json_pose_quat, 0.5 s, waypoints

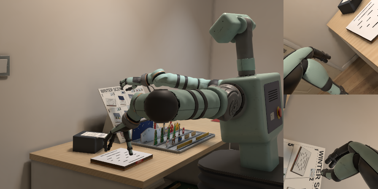R 741 -233 273, 77 -36 -53, 59 73 35, 13, tips 13 27 105, 18 53 106, 3 52 105. L 403 310 124, -1 0 -100, -100 0 1, 81, tips 13 10 103, 18 -89 104, 3 -90 105. Base. Camera -370 1470 508, 51 -85 -13, -86 -51 4
{"right": {"position": [0.741, -0.233, 0.273], "rotation": [0.486, 0.369, 0.792, -0.004], "gripper": 0.013, "thumb": [0.013, 0.027, 0.105], "index": [0.018, 0.053, 0.106], "middle": [0.003, 0.052, 0.105]}, "left": {"position": [0.403, 0.310, 0.124], "rotation": [0.001, 0.708, -0.707, -0.002], "gripper": 0.081, "thumb": [0.013, 0.010, 0.103], "index": [0.018, -0.089, 0.104], "middle": [0.003, -0.090, 0.105]}, "base": [0.000, 0.000, 0.000]}

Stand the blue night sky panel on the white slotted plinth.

{"right": {"position": [0.693, -0.297, 0.207], "rotation": [0.126, 0.657, 0.743, 0.020]}}
